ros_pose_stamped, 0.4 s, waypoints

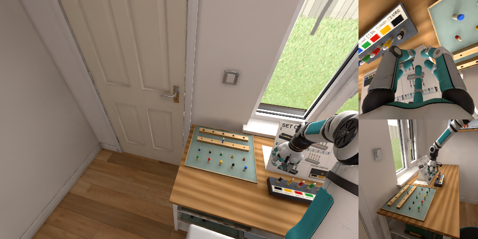R 580 -171 141, 7 0 -100, 99 15 7, 31, tips 0 -23 147, 22 -7 147, 14 19 147, -13 19 146, -22 -7 147. Base. Camera 22 209 845, 70 21 -68, 28 -96 0
pose: {position: {x: 0.5799, y: -0.1705, z: 0.1406}, orientation: {x: 0.653, y: 0.757, z: 0.023, w: 0.025}}
gripper: {position: 0.0305}
thumb: {thumb_x: 0.0000, thumb_y: -0.0233, thumb_z: 0.1467}
index: {index_x: 0.0220, index_y: -0.0072, index_z: 0.1467}
middle: {middle_x: 0.0136, middle_y: 0.0186, middle_z: 0.1466}
ring: {ring_x: -0.0135, ring_y: 0.0191, ring_z: 0.1464}
little: {little_x: -0.0220, little_y: -0.0069, little_z: 0.1465}
base: {forward: 0.0000, left: 0.0000, turn_left: 0.000}

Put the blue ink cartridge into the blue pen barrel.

pose: {position: {x: 0.6472, y: -0.0201, z: 0.1367}, orientation: {x: 0.654, y: 0.757, z: 0.013, w: 0.014}}
gripper: {position: 0.0308}
thumb: {thumb_x: 0.0000, thumb_y: -0.0234, thumb_z: 0.1467}
index: {index_x: 0.0223, index_y: -0.0073, index_z: 0.1471}
middle: {middle_x: 0.0138, middle_y: 0.0187, middle_z: 0.1466}
ring: {ring_x: -0.0135, ring_y: 0.0195, ring_z: 0.1467}
little: {little_x: -0.0229, little_y: -0.0071, little_z: 0.1468}
base: {forward: 0.0001, left: 0.0000, turn_left: 0.000}
